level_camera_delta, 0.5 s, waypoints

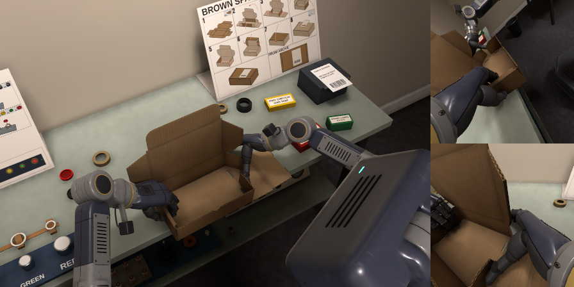R 6 929 709, -55 68 -48, -68 -3 74, 96, tips 15 -35 109, 21 119 117, 4 119 118, -12 119 114, -27 114 95. L -151 929 554, 6 100 3, -88 7 -47, 3, tips 15 -47 122, 21 -65 124, 4 -65 124, -12 -64 121, -27 -66 109. Base. Camera 1758, -2 76 65, 100 2 0

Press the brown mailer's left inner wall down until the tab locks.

R500500500500500500500t496498499i500500500m500500500r500500500l499502498 L500503500500500500497t505476486i500514495m500508497r500505498l500500500 B500500500
